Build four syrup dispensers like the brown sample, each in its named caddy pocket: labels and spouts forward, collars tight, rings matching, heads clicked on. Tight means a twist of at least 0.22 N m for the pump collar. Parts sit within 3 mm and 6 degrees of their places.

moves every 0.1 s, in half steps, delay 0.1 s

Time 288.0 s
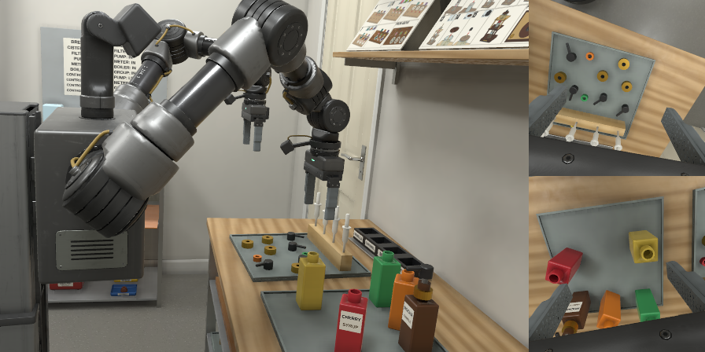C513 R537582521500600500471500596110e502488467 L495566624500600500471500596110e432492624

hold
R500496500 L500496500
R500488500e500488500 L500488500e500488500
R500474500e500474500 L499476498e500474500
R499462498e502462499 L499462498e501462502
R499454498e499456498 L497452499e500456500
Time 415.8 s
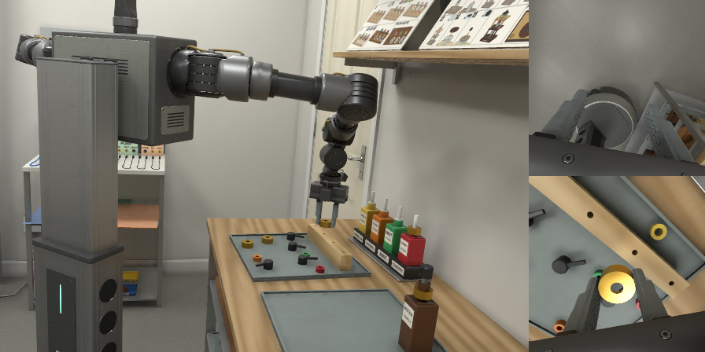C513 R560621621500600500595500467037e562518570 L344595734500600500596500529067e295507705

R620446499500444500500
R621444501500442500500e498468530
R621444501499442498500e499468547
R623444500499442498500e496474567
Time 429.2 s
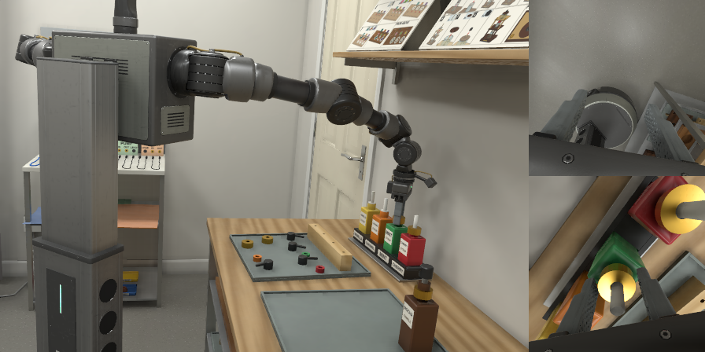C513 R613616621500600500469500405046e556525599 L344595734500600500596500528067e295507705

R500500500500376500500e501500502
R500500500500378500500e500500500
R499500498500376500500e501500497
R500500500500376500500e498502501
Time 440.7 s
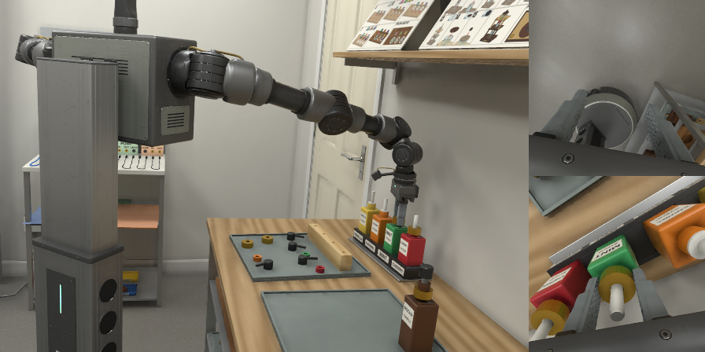C513 R614617620500600500503500600037e552533605 L344595734500600500596500528067e295507705

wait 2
R498500501500518500500
R498500501500530500500e502494495
R500500500500524500500
hold
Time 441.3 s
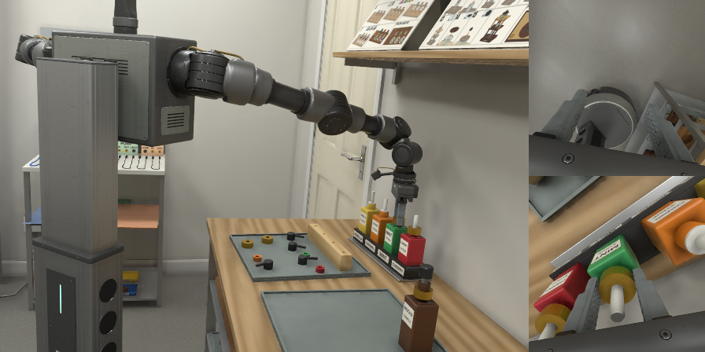C513 R613617620500600500512500599038e552533605 L344595734500600500596500529067e295507705

R500500500500504500500
hold
R501500497500504500511
hold
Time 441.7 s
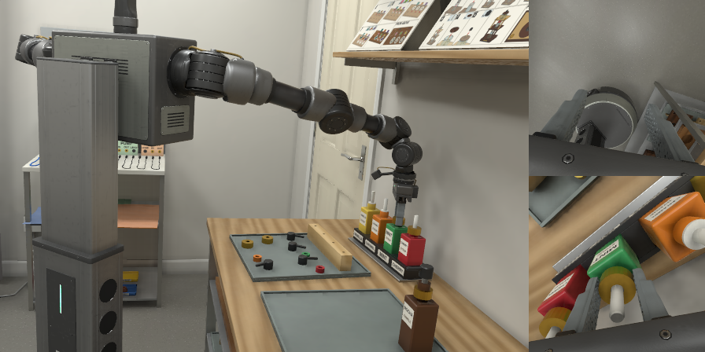C513 R613617620500600500516500599038e552532605 L344595734500600500596500529067e295507705

R501500497500502500500
R500500500
hold
hold
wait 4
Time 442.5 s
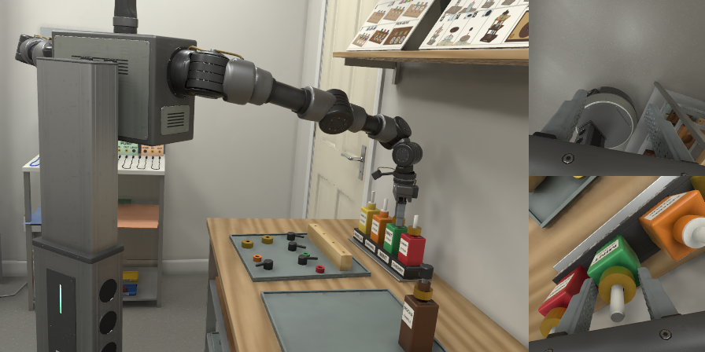C513 R613617620500600500517500598049e552532604 L344595734500600500596500529067e295507705

R494468502500494500500e509472495
R483444500500488500508e524442466
R472450497501476502500e538436421
R463476496501464502500e536456397
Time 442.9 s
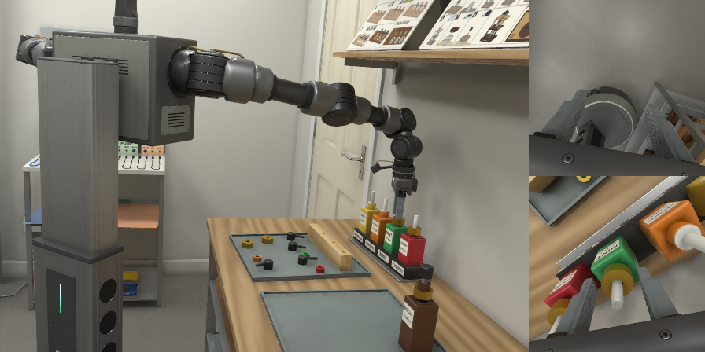C513 R611610621500600500512500599049e554527602 L344595734500600500596500529067e295507705

R460492495500460500500
R459496497500460500500
R455500499500458500500
R434510498501436502500
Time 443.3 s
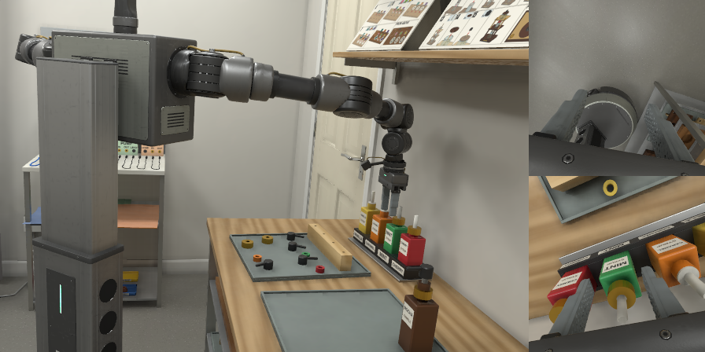C513 R603608620500600500483500599057e560520583 L344595734500600500596500529067e295507705

R408518491501412502500
R392524488501398502500
R388526488501394502500
R389528490501394502500e500498462
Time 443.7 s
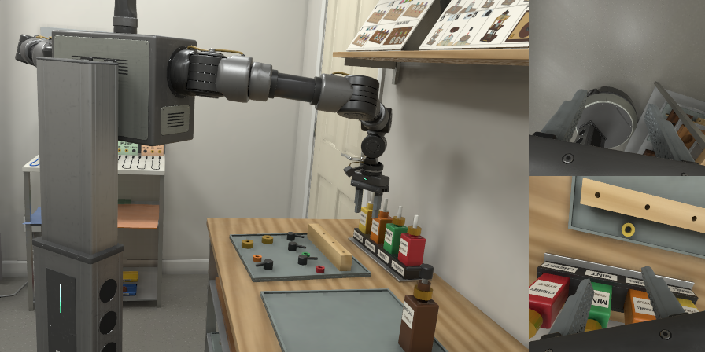C513 R584612618500600500428500569057e561519569 L344595734500600500596500529067e295507705

R389528492501394502500e499496473
R385526493501394502500e499504485
R387526492498394501500e499514496
R389526490498394501500
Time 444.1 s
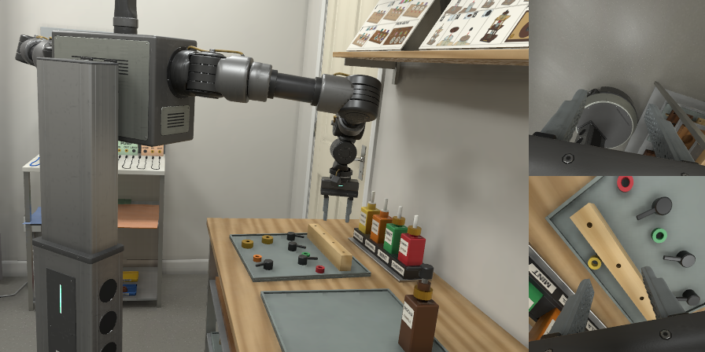C513 R561618617500600500400500500057e561520563 L344595734500600500596500529067e295507705

R391526491501394502500
R389526492501394502500
R391526491500396500500
R389526492498394501500e497526552
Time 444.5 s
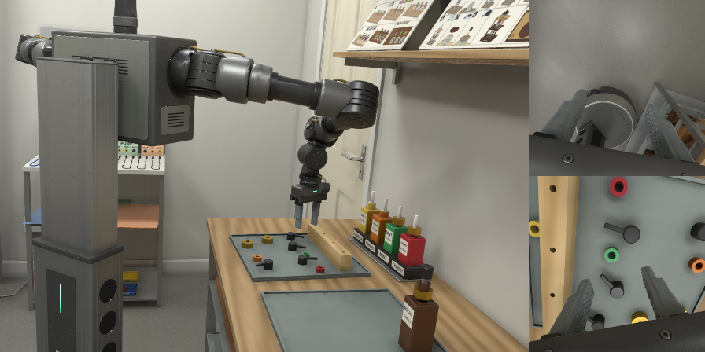C513 R538623615500600500428501431057e561524566 L344595734500600500596500529067e295507705

R390526494499396503500e493526566
R392524493501398502500e487536568
R396524492500400500500e483544574
R415520493500418500500e481540568
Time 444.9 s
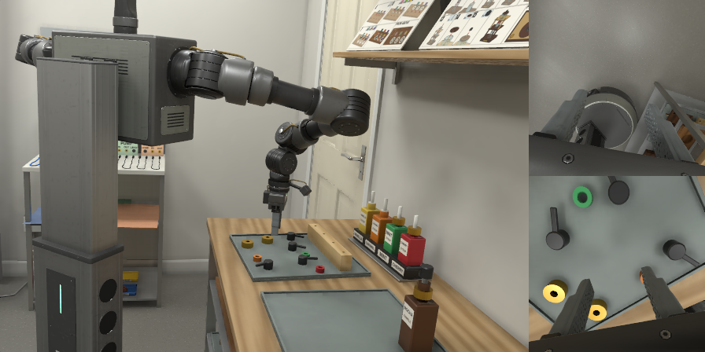C513 R516628613500600500495500400057e559530578 L344595734500600500596500529067e295507705

R439514494500440500500
R466508495500468500500
hold
R498500501
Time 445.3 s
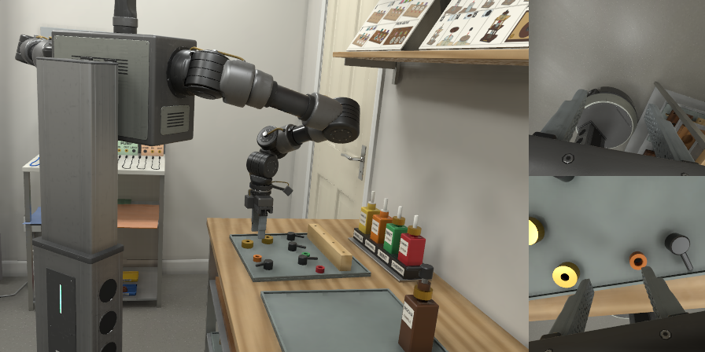C513 R505631612501600500532500405057e556537589 L344595734500600500596500528067e295507705

hold
hold
R502500499 B500500501
B500500510
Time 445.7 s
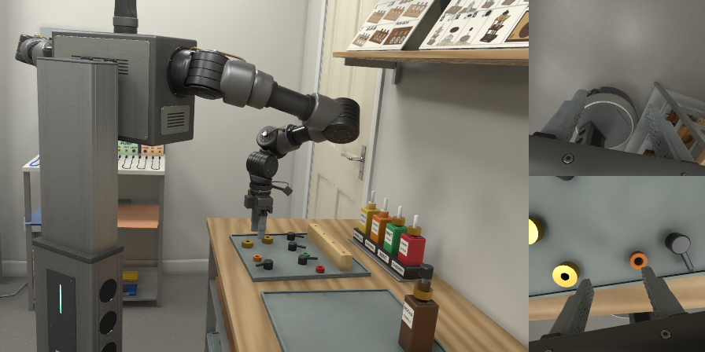C513 R505631612500600500531500405057e556537590 L344595734500600500596500528067e295507705

R499500498 B500500527
R498500501 L497500499 B500500545
R496498501500498500500 B500500555
L494502500 B500500553
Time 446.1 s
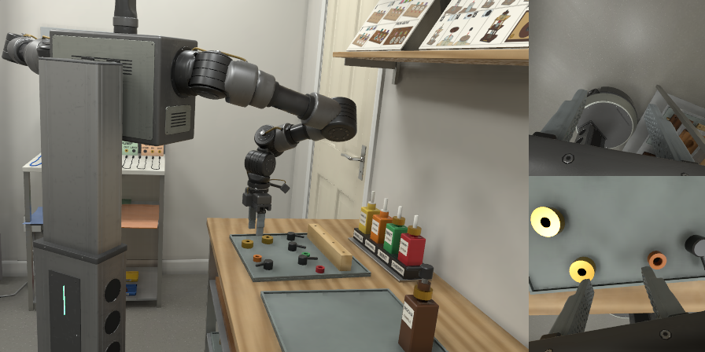C513 R502631621500600500540500408057e555537600 L331595728500600500593500537067e287507697

R498500501 B500500544
B500500526
hold
R505500496 L507498502
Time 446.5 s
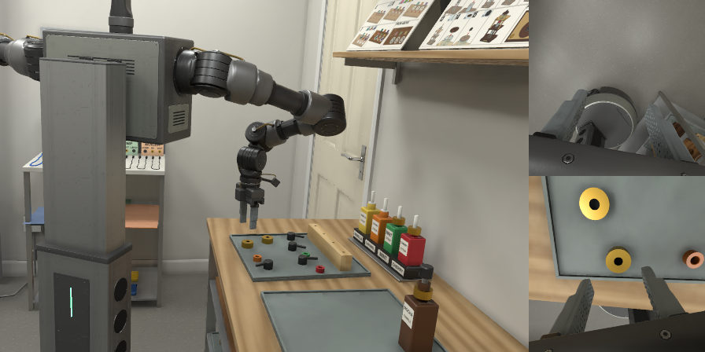C513 R496631632500600500550500413057e552537620 L314596719500600500588500547067e273507681

hold
R500500500 L500500500
L497500499
hold
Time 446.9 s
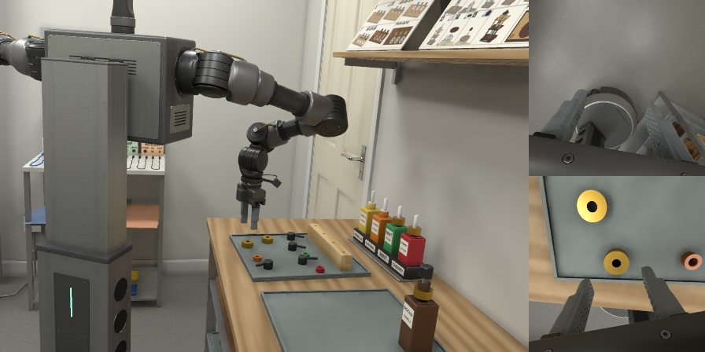C513 R497631632500600500550500413057e552537619 L316595720500600500588500547067e273507682

hold
hold
R502528499
R502554499
